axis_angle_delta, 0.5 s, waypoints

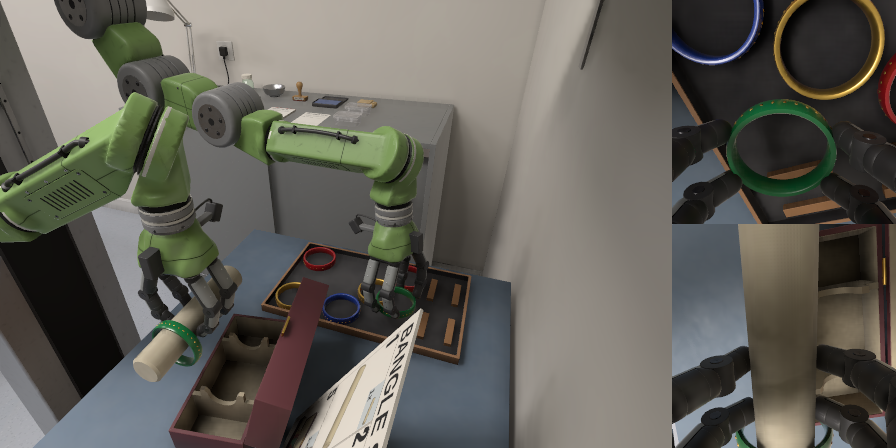R 441 -120 140, -1 -1 -100, 100 2 -1, 32, tips 18 -24 146, 18 24 145, -18 24 146, -18 -24 145. L 681 104 54, 13 -9 -99, 36 93 -4, 60, tips 19 36 147, 18 -40 147, -18 -35 147, -18 33 147. Base. Camera 770 -428 536, -30 79 -53, 94 35 -1

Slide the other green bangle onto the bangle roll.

right position: -0.1 0.0 0.1; rotation: -0.28 -0.96 0.03 0.1; gripper: 1.8; thumb: 0.0 2.8 -1.2; index: 0.0 -4.4 -2.5; middle: 0.0 -4.3 -2.4; ring: 0.0 4.0 -2.0
left position: -6.3 -1.8 2.8; rotation: -0.96 0.26 0.12 21.0; gripper: 4.4; thumb: -0.1 -1.6 -0.4; index: 0.0 2.3 -0.4; middle: 0.0 2.0 -0.5; ring: 0.0 -2.0 -0.5
base: 0.0 0.0 0.0
